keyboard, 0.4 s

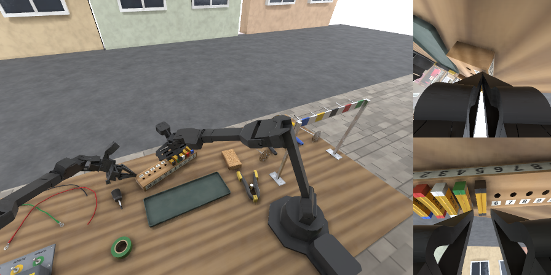R -169 598 583, -36 85 37, -72 0 -69, 25. L -314 629 499, 77 60 21, -51 38 77, 0. Camera 1478, 0 64 76, 100 0 0

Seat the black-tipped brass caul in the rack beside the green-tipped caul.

R> d17 r49 s17 j1 z25 L> a25 r54 s6 l1 z39
